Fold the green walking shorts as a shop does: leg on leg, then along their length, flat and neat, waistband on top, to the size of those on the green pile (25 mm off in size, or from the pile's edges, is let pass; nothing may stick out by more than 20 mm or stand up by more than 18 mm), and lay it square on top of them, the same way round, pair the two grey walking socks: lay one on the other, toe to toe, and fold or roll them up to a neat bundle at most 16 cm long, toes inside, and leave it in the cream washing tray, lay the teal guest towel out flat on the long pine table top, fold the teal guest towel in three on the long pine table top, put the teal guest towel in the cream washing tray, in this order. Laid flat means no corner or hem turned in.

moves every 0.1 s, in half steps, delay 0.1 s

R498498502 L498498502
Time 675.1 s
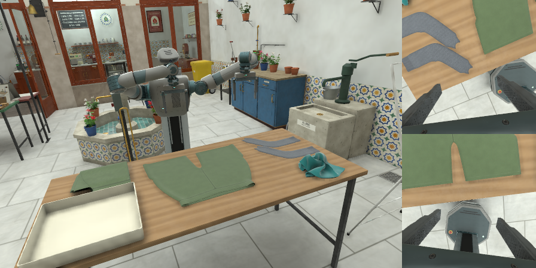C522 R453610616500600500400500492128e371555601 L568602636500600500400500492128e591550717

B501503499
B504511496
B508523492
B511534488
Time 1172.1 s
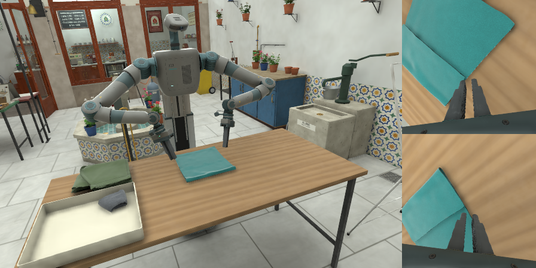C522 R449662556534593485416537538014e342585566 L527662585485593466539538584013e607586654

R500468502e504462500 Le496462500
hold
hold
hold
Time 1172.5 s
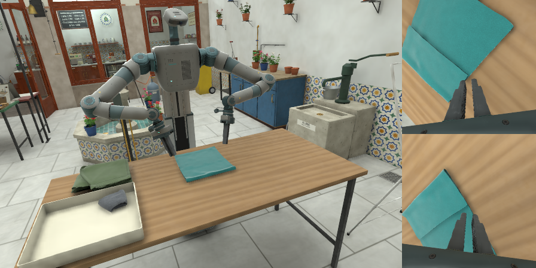C522 R449658556534593485416537538014e343578566 L527658585485593466539537584013e607579655

hold
R495502532501500506526 L486500527506500497527
R493508562505500512500 L471506554512500495500
R490512587508500519500 L459510575519500492500
R490514595508500521500 L457512582521500492500
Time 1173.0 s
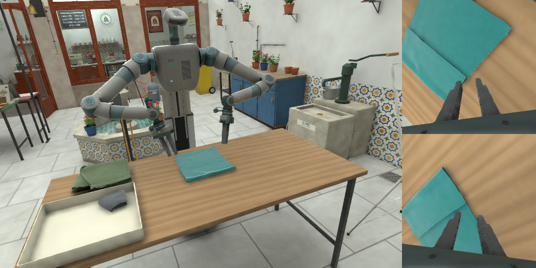C522 R448658560532594486415535539040e343579567 L526658588486594468539535585041e606580654

R489514597508500523500 L456514584521500490500
R489516599508500523500 L454514586523500490500
R489514599510500523500 L454514588523498490500
R489514599510500521500 L454512586523500490500
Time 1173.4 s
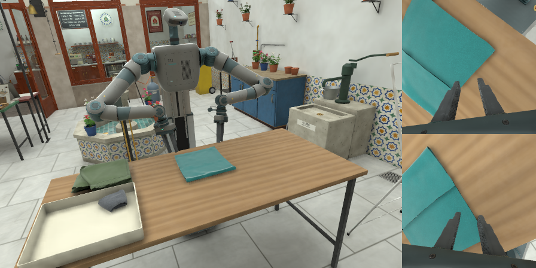C522 R447661575521597490411523540040e350585566 L519661601490597479540523589040e602585650

R489512599510500521500e561542495 L456514586521500490500
R490512595508500521500 L459512583521500490500
R492508570 L468508561
R494504540503500508500
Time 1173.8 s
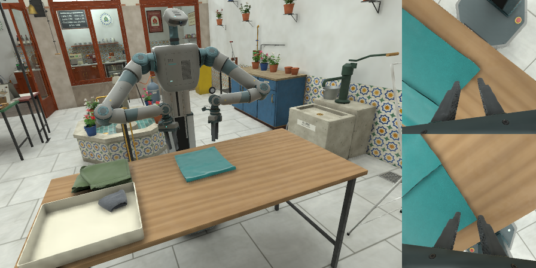C522 R445663588511599495410512541040e359592566 L513663612495599489541512590040e596592646

L493500513504500498500
hold
hold
L500498502
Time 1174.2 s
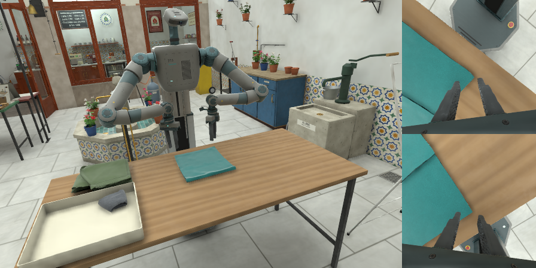C522 R444664595506600497409507541040e362595566 L510664618497600494541506591040e593595644

R500508502 L502506504
R502522502 L503522506
R502538502 L503538508
R504546502 L505548508
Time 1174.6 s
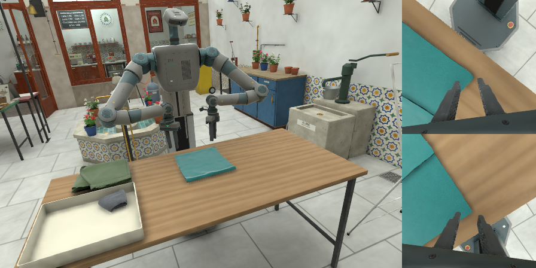C522 R444664595506600497409507541040e362595566 L510664618497600495541506591040e593595645

R502546502 L503546506
R502538502 L503540506
R500532502 L502532504
R500528502 L500528504
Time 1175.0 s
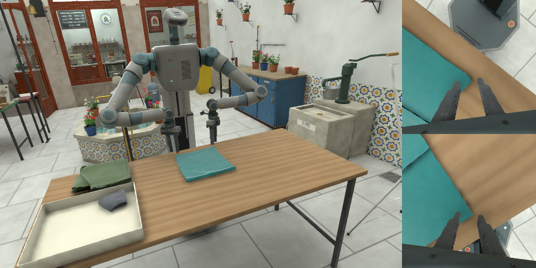C522 R445672595506600497409507541040e362598568 L511672619497600495541506591040e593597648

R500526502 L500526500
R500524500 L500524500
R500522500500500500500 L500520502
R500520502 L500520502
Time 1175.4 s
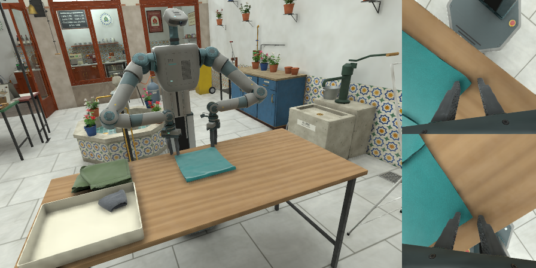C522 R445677595506600497409507541040e362599570 L511676619497600495541506591040e592598649

R498516502 L498516502
hold
hold
hold
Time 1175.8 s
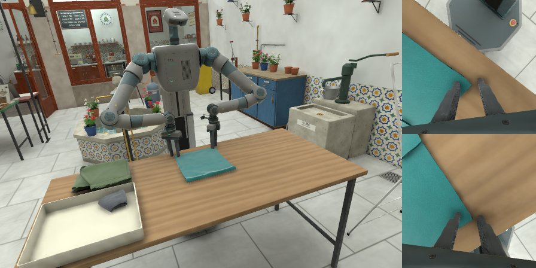C522 R445680595506600497409507541040e362600570 L511679619497600495541506591040e592599650

hold
R500502502500500502497 L500500502500500500496
R500502500 L498500500
R502502500500500500496 L498500498500500500496
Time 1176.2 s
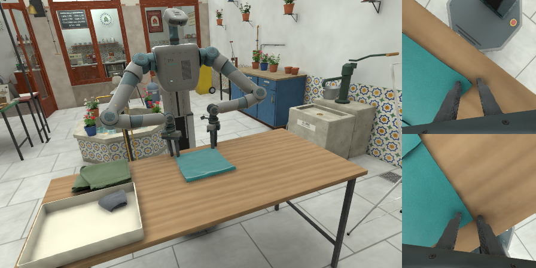C522 R445680595506600497409507541037e362600571 L511679619497600495541506591036e592599650

R504502498
R504502498500500500496 L496500496500500500496
R504502498 L496500496
R504502498500500502496 L496500496500500500496
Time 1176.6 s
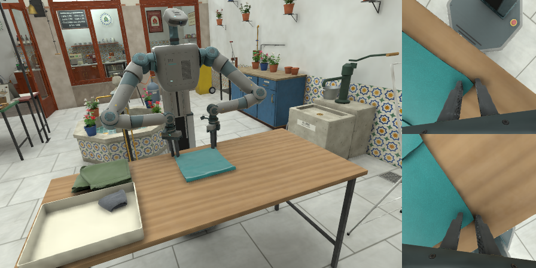C522 R446680595506600497409507541029e362600570 L510679619497600495541506591028e592599649

R504502498 L496500496
R504502498500500500496 L498500496500500500497
R506502499 L496500496
R504502498500500500497 L496500496500500500496
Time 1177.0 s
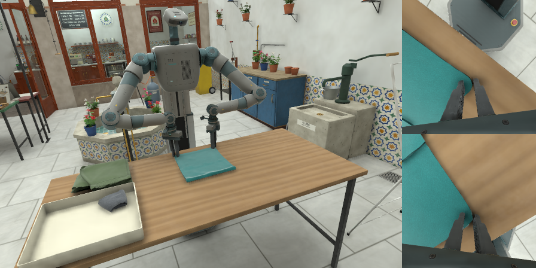C522 R447680594506600497409507541020e363600570 L510679618497600494541506591021e591599649

R506502499 L496500496
R506502499502500502496 L498500496500500500496
R506502499 L498500496
R506502499500500500497 L498500496500500500497
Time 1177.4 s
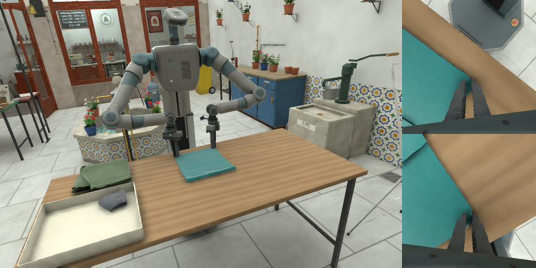C522 R447679594506600497409506541013e364600570 L510679617497600494541506591013e591600648

R506502499 L496500496
R504502498500500500497 L496500496500500500497
R504502498 L496500496
R504502498500500500503 L496500496
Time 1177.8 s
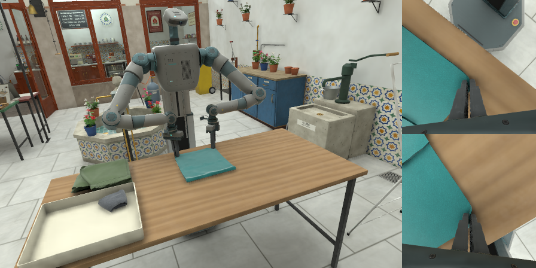C522 R448679593506600497409506541005e365600569 L509679616497600494541506591005e590600647

hold
hold
R502502500 L500500500
R502502500500500500495 L500500500500500500495
hold
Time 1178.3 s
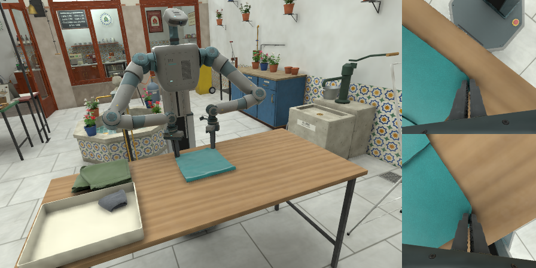C522 R449679593506600497409507541006e365600569 L509679616497600495541506591005e590600647

hold
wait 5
R500494500502500498500 L500492500502500502500
R500486498506500497500 L500484498501500506500
R500478498508502495500 L500478498503500510500
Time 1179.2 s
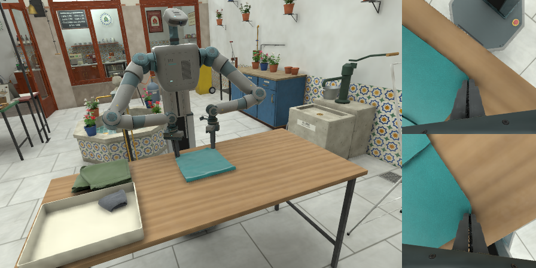C522 R449679593506600497409507541003e365600569 L509679616497600495541506591003e590599647

R500474498510502495500 L500474498503498512500
R500472498510502495500 L500472498503498512500
R500472496511500493500 L500472498503498512500
R501470494513502491500 L503468492505498514500
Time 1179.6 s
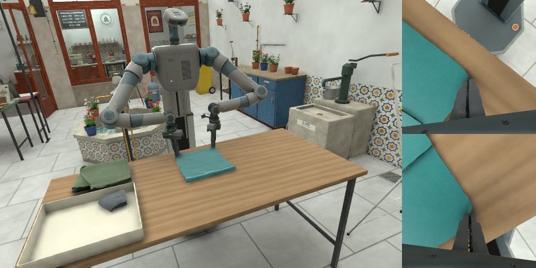C522 R449676593508600502409507542003e363597568 L509676615492600496540507591003e593597648

R503466490517504489500 L505464488507496517500
R505460486519506490500 L505460486508496521500
R505458484521506490500 L505460484508494523500
R505458484521506488500 L505458484508494523500
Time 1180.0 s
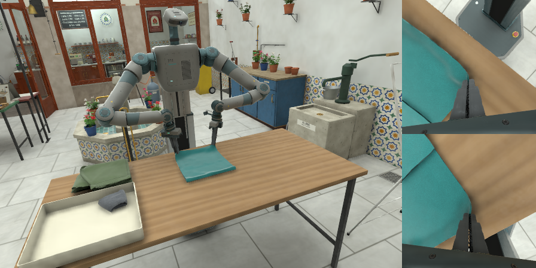C522 R450671591514599510410508544003e358593567 L510670613483599499538507592003e597592649

R503458484521506488500 L505458484508494523500
R506458482521506488500 L505456484508494523500
R503460484521506490500 L505460484508494523500
R503470488515506491500 L503470488
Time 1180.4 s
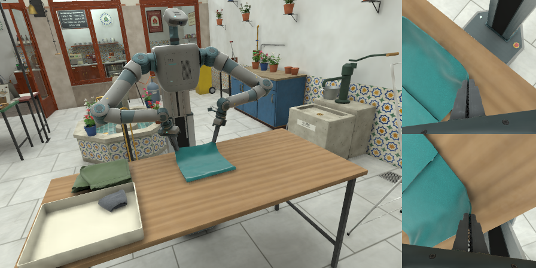C522 R450664588520596521412508547003e353587565 L511664610471596503534508594003e602586652

R503482494508504495500
L500492498500498504500
hold
hold
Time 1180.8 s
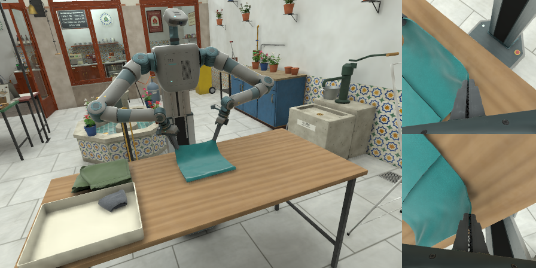C522 R451661587524593527414508550003e351585565 L511660609464593505532508594003e604583653

hold
R503488490508506497500 L505488492505494507500
R506476478517512493500 L508476481509488515500
R509466469523516492500 L513466469512484521500
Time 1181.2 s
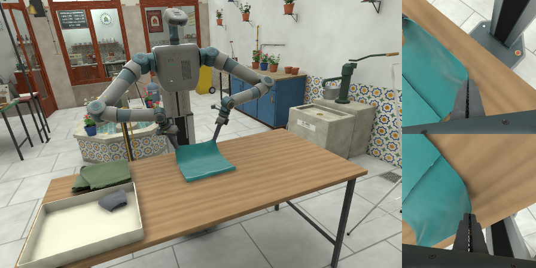C522 R451661586525593527414508550003e351585565 L511660609463593504531508595003e605583654

R511462465525518490500 L513462465512482525500
R513460465525518490500 L513460463512482525500e515474507
R513460463527520488500 L513460463512480525500
R513458463527520488500 L513458463512480525500
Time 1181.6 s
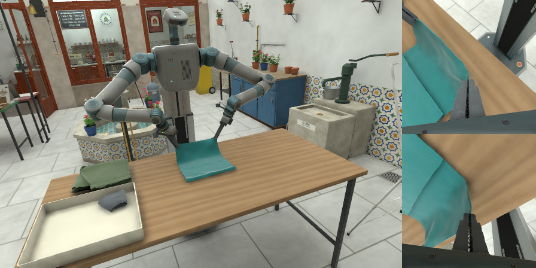C522 R453655581532588536419505559003e348581565 L514655603452587507522504598003e607579655

R513460461525520490500 L511460463512480525500
R514466459525520492500e501488494 L514466459514480521500
R516472453522522496500 L516474453515478517500
R517478449522524498500 L519478449517476516500
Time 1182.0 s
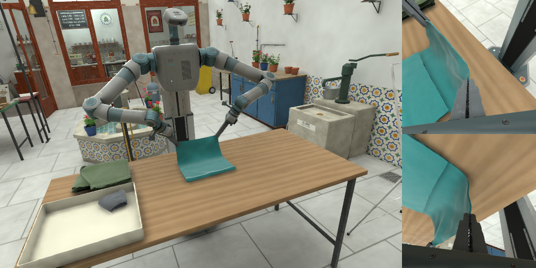C522 R455649575540580545426500567003e347580565 L516649597440580507511500599002e609576657

R519480449522526500500 L519480447517474516500
R519482449522526502500 L519482449517474514500
R519480449522526502500 L517482449517474514500
R519480447520526502500 L517482449517474514500
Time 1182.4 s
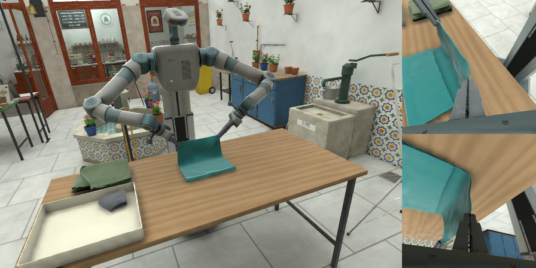C522 R458646566547574548436491576003e348579563 L519646589433574506498491600002e608576655

R519482447520526502500 L517482447517474514500
R519490447520526504500 L519490447517474510500
R519500449519526508500 L519500449520474506500
R517506449517526512500 L519506449520474502500e489502469
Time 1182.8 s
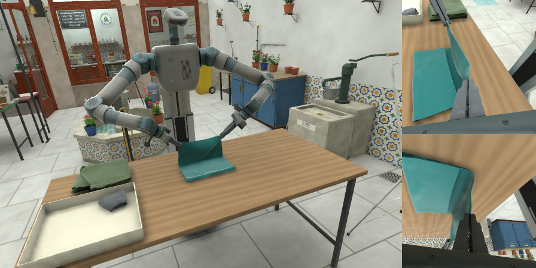C522 R460644559552569550445483582003e351579562 L521644581428569503487482597002e607578653

R517508449517528514500 L517508449522474502500e487500465
R517508449515526513500 L517510449522474500500
R516510451517526514500 L517508449522474500500
R516510451517526514500 L516510451522474500500
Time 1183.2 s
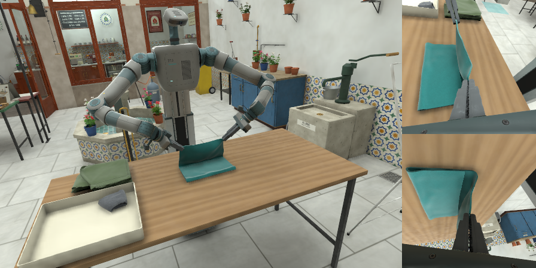C522 R464645549556567549461470587003e355580560 L525645572426567500473469591002e605578649

R518512451517526516500 L516512453522474500500
R516516453515524517500 L516516455522476496500
R516522459512522521500 L514522459523478494500
R513526461512520523500 L513526461525480490500
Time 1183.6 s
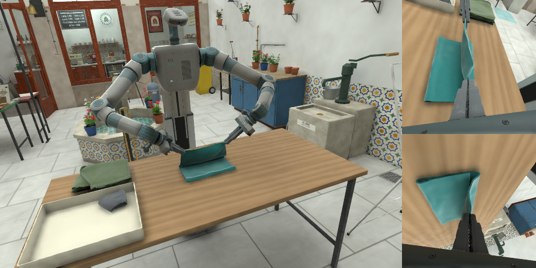C522 R466647542557567548473460588003e361581557 L527646565426567499462460583002e603579644

R513530463512520525500 L513530463525480490500
R511530463512520525500 L513530463525480488500
R511530463512520525500 L513530465525480488500
R511530465512520525500 L513530465525480488500
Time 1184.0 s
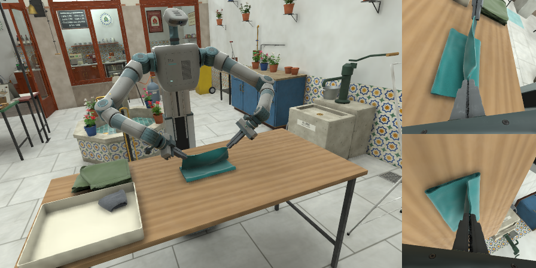C522 R469652535553571547490450586003e368581554 L529651558429571500450450571002e599579637

R513528465512518525500 L511530465525482488500
R511530471510516525500 L511530469525486488500
R508532477508512525500 L508530475523488488500
R508532481508508525500 L506532480523492488500e459494442
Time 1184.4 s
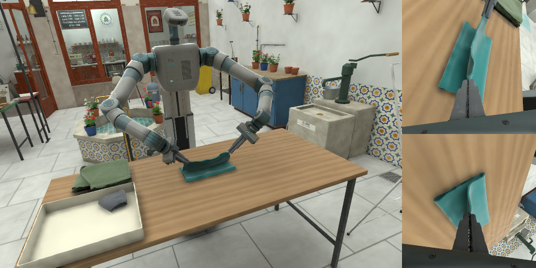C522 R471657529548574547506444583003e377580551 L532657552433574504441444558002e594579629

R506530480508506525500 L506532482521492486500e457496442
R506530482508506525500 L505532484521494486500
R506530482508508525500 L505532484521494486500
R505532484506508525500 L506530482521494488500
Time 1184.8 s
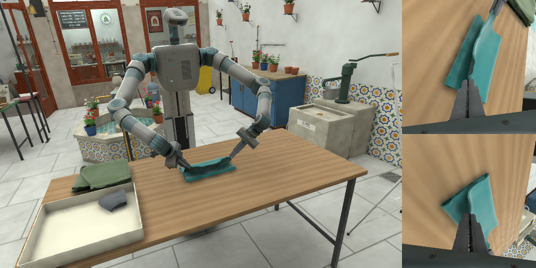C522 R472661526541577548515442580003e387580549 L532661549437577509435442549002e588579621

R505530484506506525500 L506528482521494488500
R503526488506504521500 L505526488519494490500
R503522492505502516500 L503522494515496489500
R502518496503502512500 L502518496511498491500
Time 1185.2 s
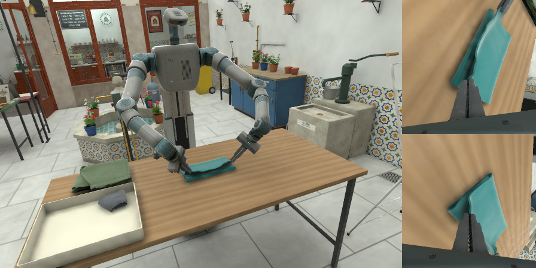C522 R473667523531580551527441576003e399580548 L534667546442580518430441539002e580579612

R502516498501502512500 L500516498509500493500
R500516498501502510500 L500516498509500493500
R500516498503500510500 L500516498508500495500
L500512500
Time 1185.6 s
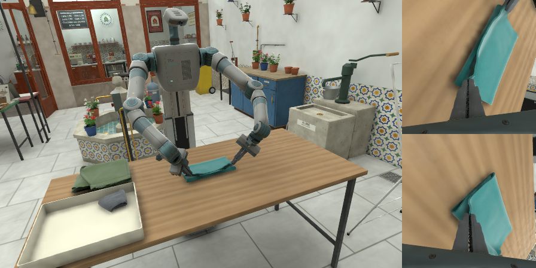C522 R473670522527581552531442575003e407581549 L534670545445581521427441536002e575580608

R500504502
hold
hold
hold
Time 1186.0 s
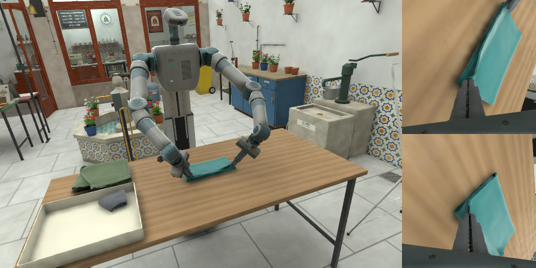C522 R474672521524581553533442574003e412581549 L534672544447581524426441534002e571581606

hold
hold
hold
R497496506
hold
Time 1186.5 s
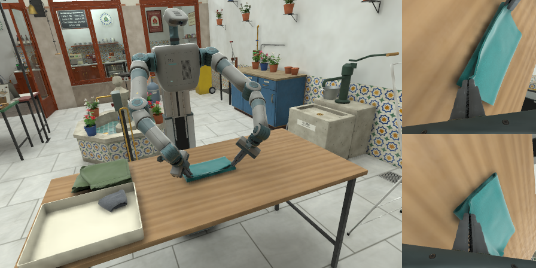C522 R474672521524581553533442574003e412581549 L534672544447581524426442534002e571581606

R497496506
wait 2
R496498504 L500498504
R494500503 L502498504500500498500
R492500503498500502500 L503500506
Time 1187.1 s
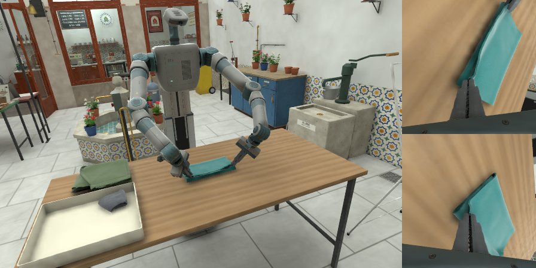C522 R473672522524581553533442574003e411581549 L534672544447581524426442534002e571581606

R492500505498500502510 L503500506500498498511
hold
hold
hold
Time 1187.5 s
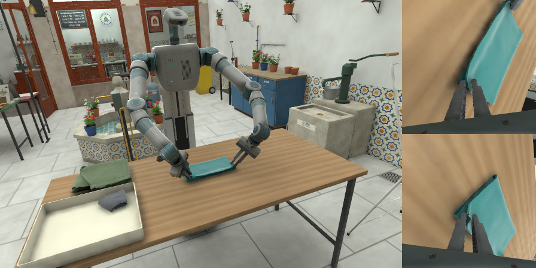C522 R472672522523582552533443575013e410581549 L535672545447582524426442533013e572581607

R498498502498500500500 L502498502498500498500
R493498493492500503500 L510498499495500492500
R489498483483500507500 L521498494492500481500
R484496475475500512500 L527496490488500475500
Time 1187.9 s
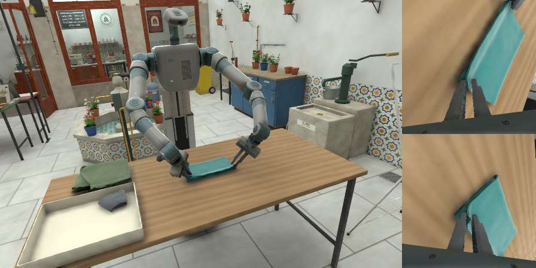C522 R472673521523583551534445576013e409581549 L536673545449583523424444534013e573581607

R483496468471500511500 L531496487486500473500
R483496468471500513500 L533496487487502471500
R483494468473502512500 L533496487488500473500e514470495
R488486475479500508500 L525488488492500479500
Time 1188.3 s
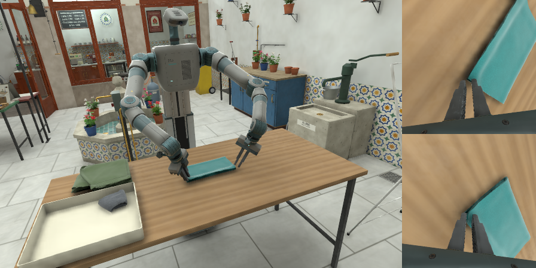C522 R470673517517590539537457583013e403577547 L540673543460590518418457537013e578577609

R490478481 L521478492
R493472487 L514470495
R495468492498498500533 L510466499498502498533
R502470502496488500500 L498470500496514498500
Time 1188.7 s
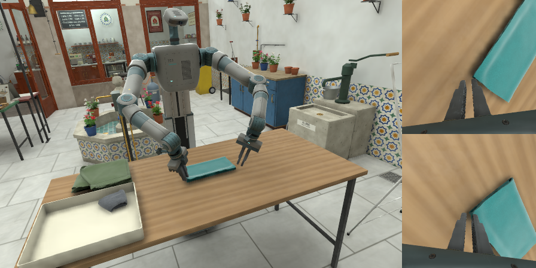C522 R468670513514594531538466586013e400574545 L544670541469594514414466538013e580572608

R511472511494476501500 L484474501494526495500
R518476520492466501500 L472476502492534495500
R522476522490462501500 L468476501493538493500
R522478522488460501500 L468478501493540493500
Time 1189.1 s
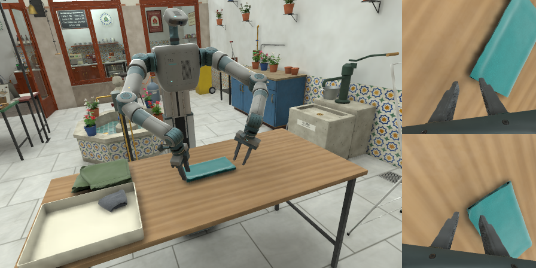C522 R469666513511595530530469590046e400571544 L543666540472595515418468548046e581570607

R524478524488460501500 L468476501493542491500
R524478522488460501500 L468476501493540491500
R524476522490460501500 L468476501491540491500e480478472
R524476522490458499500e529478493 L468478501493540493500
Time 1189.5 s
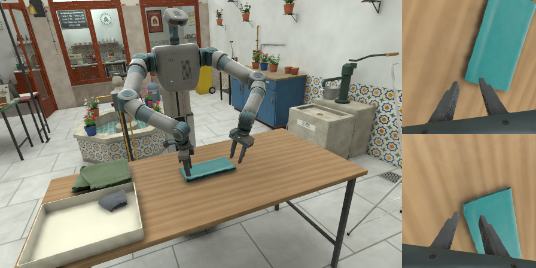C522 R474662517503597524507476597046e402568543 L537662540481597517431475568046e579567605

R526478522490460499500 L468478501491540493500
R524478522490460501500 L468478501493540493500
R524478522490460501500 L466478501493540493500
R524478522490460501500 L468476499493542491500
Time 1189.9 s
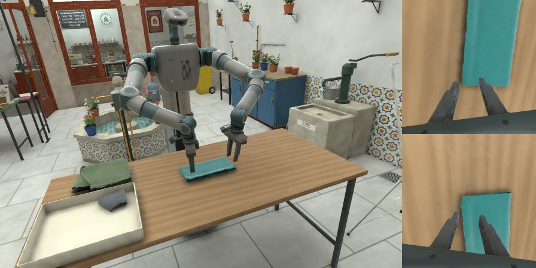C522 R478659520499598519485481597046e405565542 L532659540488598515447480583046e577563602

R524478520490462499500 L468478499493538491500
R517482516492472499500 L476484500495528493500
L486490501496516498500
hold
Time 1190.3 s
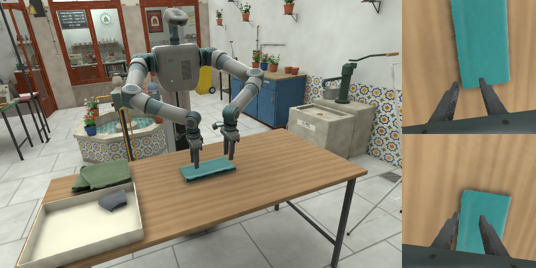C522 R481656523495599513466486593046e408562541 L528656540495599514463485592046e574561599

hold
hold
R500498502
hold
R500498502
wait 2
R500498502
hold
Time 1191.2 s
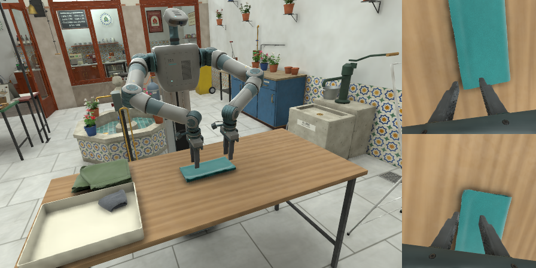C522 R482656523495599513465486593046e409561541 L527656540495599513465486593046e574561599

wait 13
R491512487496498500500
R482524472492498497500
R475536460490500497500
R472538453488500495500
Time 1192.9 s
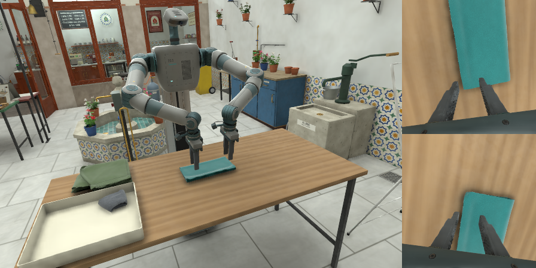C522 R480658520496599511464488593046e408562542 L527656540495599513465486593046e574561599

R472540453488500495500
R472538455486500495500
R481532468
R487526483
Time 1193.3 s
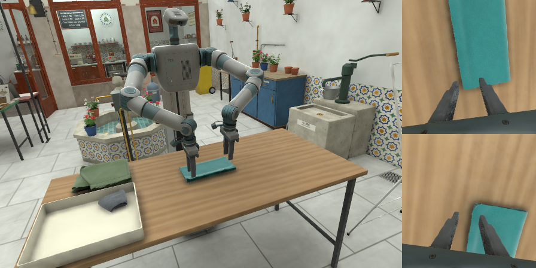C522 R476665513498600505464495593046e405565542 L527656540495599513465486593046e574561599

R495522493
R498520500
R498518500
R498518498
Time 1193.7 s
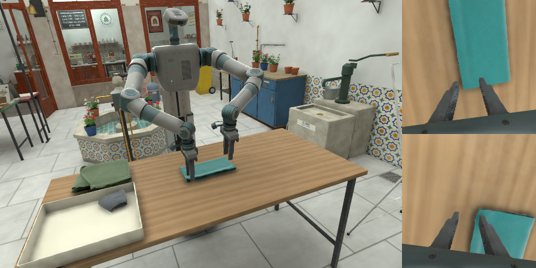C522 R475668511499600503464497593046e405567543 L527656540495599513465486593046e574561599

R496518496
R496518496
R496518498
R496518498
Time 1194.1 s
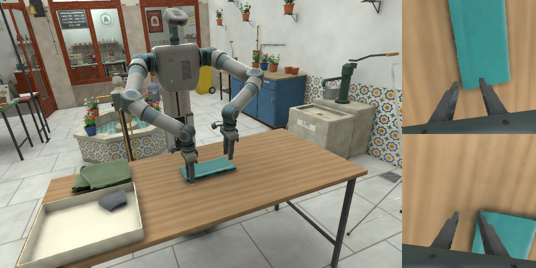C522 R475672510499600503464497593046e406569544 L527656540495599513465486593046e574561599

R498516498
R498514500
R500514502
R500514502
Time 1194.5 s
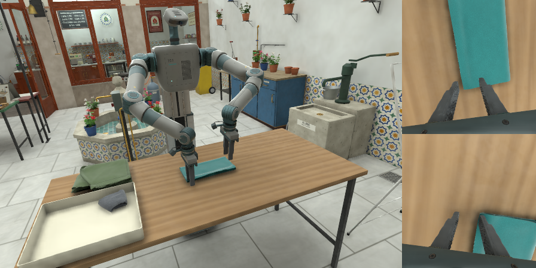C522 R475675510499600503464497593046e407571544 L527656540495599513465486593046e574561599

R500514502
R500514502
hold
hold
